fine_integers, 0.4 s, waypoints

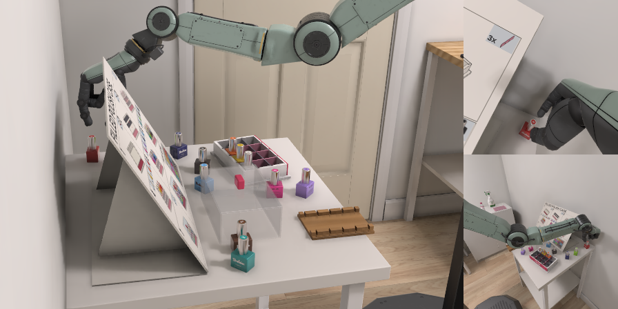R 842 -215 98, 16 15 -98, 98 -14 14, 13, tips 19 33 149, 21 79 150, 8 52 89, -13 48 80. Base. Camera 865 1152 632, -22 -88 -42, -97 23 2
84195,-21517,9786,-23384,-20615,-3398,1325,1942,3291,14860,2056,7859,15034,832,5193,8927,-1343,4807,7953,0,0,0

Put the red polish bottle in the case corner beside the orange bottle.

85706,-22079,8586,-23983,-20088,-3691,1317,1923,3386,14833,2014,7833,15029,829,5200,8903,-1342,4806,7963,54,0,0
